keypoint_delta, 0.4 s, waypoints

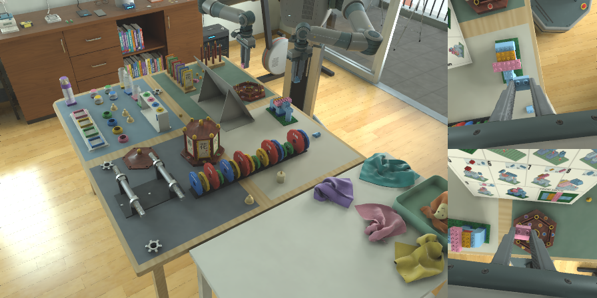R 116 999 1955, 0 100 0, -47 0 88, 31. L 385 1004 1803, -1 100 0, 89 1 46, 31. Base. Camera 2024, 0 64 77, 100 0 0

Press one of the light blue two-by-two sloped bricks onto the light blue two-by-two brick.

R500500500485500528514500474 L500500500473499487527500515 B509512494
